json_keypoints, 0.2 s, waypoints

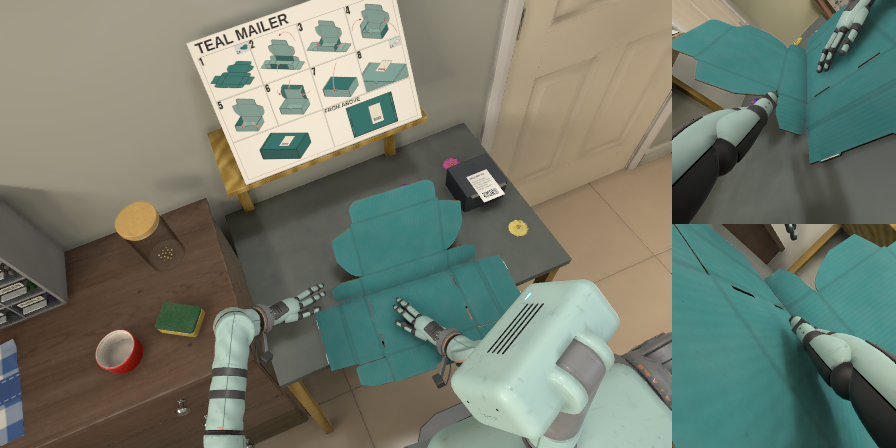R 406 20 728, 34 10 -94, 90 27 35, 20, tips 47 87 63, 22 116 86, 4 125 90. L 515 273 818, 8 -19 -98, -36 91 -20, 24, tips 46 -87 62, 22 -119 84, 3 -129 86. Base. Camera 41 224 1876, 54 -10 -84, -35 -93 -12
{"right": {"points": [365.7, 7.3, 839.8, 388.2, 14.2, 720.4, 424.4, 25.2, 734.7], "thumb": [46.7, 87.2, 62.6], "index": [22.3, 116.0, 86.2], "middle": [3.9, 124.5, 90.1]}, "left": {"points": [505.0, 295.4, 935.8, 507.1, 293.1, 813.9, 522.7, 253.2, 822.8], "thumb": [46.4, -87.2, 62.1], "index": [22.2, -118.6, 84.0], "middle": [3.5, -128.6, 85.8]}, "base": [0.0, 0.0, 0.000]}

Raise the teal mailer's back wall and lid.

{"right": {"points": [369.1, 5.0, 852.1, 389.7, 11.6, 732.9, 419.6, 21.6, 743.2], "thumb": [47.0, 87.7, 62.7], "index": [21.3, 112.0, 89.2], "middle": [4.9, 114.7, 97.7]}, "left": {"points": [441.8, 293.4, 929.1, 442.7, 290.3, 807.1, 458.3, 250.6, 816.1], "thumb": [45.9, -87.6, 62.4], "index": [22.5, -121.0, 80.4], "middle": [3.3, -128.2, 85.9]}, "base": [-0.1, 0.2, 0.000]}
